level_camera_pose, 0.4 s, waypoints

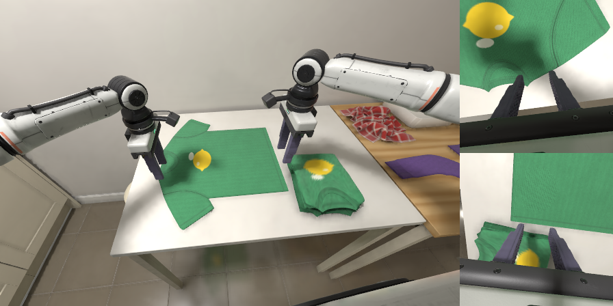R 171 421 396, 0 100 0, -9 0 100, 50. L -220 461 364, 0 100 0, 9 0 -100, 50. Base. Head -12 47. Camera 534, 0 73 68, 100 0 0
R543605349500600500491500600050 L445615341500600500509500400050 B500500500 E500500

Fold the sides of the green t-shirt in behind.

R542630349500600500491500600050 L445630340
